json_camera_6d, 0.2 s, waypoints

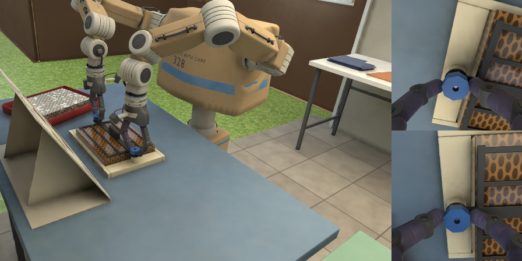R -342 -53 1160, -8 89 45, 55 42 -72, 25, tips 0 -21 146, 0 21 147. L -180 55 982, -10 88 46, -81 -34 48, 25, tips 0 20 145, 0 -22 147. Base. Camera 570, 9 -89 -45
{"right": {"position": [-0.342, -0.053, 1.160], "rotation": [0.829, -0.190, 0.526, 0.553, 0.419, -0.721], "gripper": 0.025, "thumb": [0.000, -0.021, 0.146], "index": [0.000, 0.021, 0.147]}, "left": {"position": [-0.180, 0.055, 0.982], "rotation": [-0.579, 0.323, -0.749, -0.810, -0.336, 0.481], "gripper": 0.025, "thumb": [0.000, 0.020, 0.145], "index": [0.000, -0.022, 0.147]}, "base": [0.000, 0.000, 0.000]}

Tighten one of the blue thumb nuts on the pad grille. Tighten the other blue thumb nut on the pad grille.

{"right": {"position": [-0.340, -0.070, 1.151], "rotation": [0.830, -0.190, 0.525, 0.552, 0.419, -0.721], "gripper": 0.072, "thumb": [0.000, -0.044, 0.146], "index": [0.000, 0.043, 0.146]}, "left": {"position": [-0.176, 0.028, 0.968], "rotation": [-0.580, 0.323, -0.748, -0.809, -0.337, 0.482], "gripper": 0.072, "thumb": [0.000, 0.044, 0.145], "index": [0.000, -0.043, 0.147]}, "base": [0.000, -0.001, 0.000]}
